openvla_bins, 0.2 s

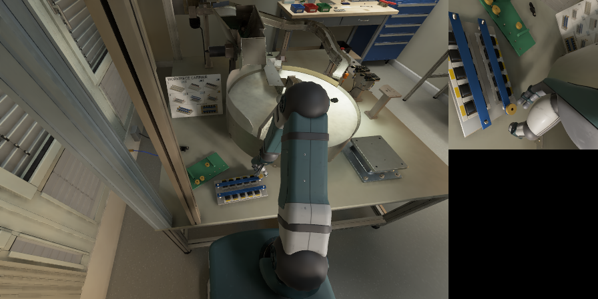R 198 120 954, 40 69 61, -50 -39 77, 41, tips 15 19 124, 24 74 125, 7 75 126. Base. Camera 919, 0 -62 -79

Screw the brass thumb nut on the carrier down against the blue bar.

128 128 127 118 119 104 108 128 128 128 128 128 128 128 128 128 128 128 128
